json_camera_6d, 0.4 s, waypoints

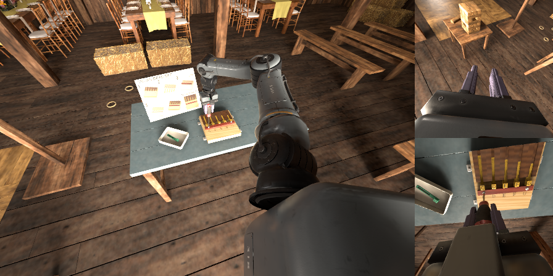R 8 -171 912, 0 61 79, 93 -29 22, 31. L -340 918 -1, -71 9 70, 45 -72 54, 30. Head -81 53. Camera 818, 0 -60 -80
{"right": {"position": [0.008, -0.171, 0.912], "rotation": [-0.364, -0.739, 0.566, 0.931, -0.287, 0.223], "gripper": 0.031}, "left": {"position": [-0.340, 0.918, -0.001], "rotation": [-0.550, -0.693, -0.466, 0.446, -0.715, 0.538], "gripper": 0.030}, "head": [-1.411, 0.925]}

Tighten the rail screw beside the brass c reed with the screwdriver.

{"right": {"position": [0.012, -0.177, 0.904], "rotation": [0.226, -0.779, 0.585, 0.974, 0.182, -0.135], "gripper": 0.000}, "left": {"position": [-0.341, 0.918, -0.003], "rotation": [-0.551, -0.691, -0.467, 0.442, -0.717, 0.540], "gripper": 0.030}, "head": [-1.411, 0.925]}
